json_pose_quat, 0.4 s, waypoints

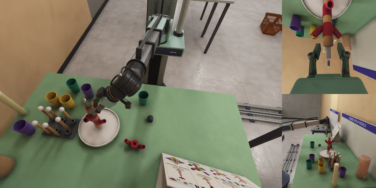R 833 -248 274, 7 -68 -73, 100 10 0, 51. Base. Camera 1118 -15 815, -57 -6 -82, -13 99 2
{"arm": {"position": [0.833, -0.248, 0.274], "rotation": [0.276, 0.625, 0.687, -0.248], "gripper": 0.051}, "base": [0.000, 0.000, 0.000]}

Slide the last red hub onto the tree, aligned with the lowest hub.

{"arm": {"position": [0.865, -0.151, 0.237], "rotation": [0.190, 0.691, 0.674, -0.178], "gripper": 0.058}}
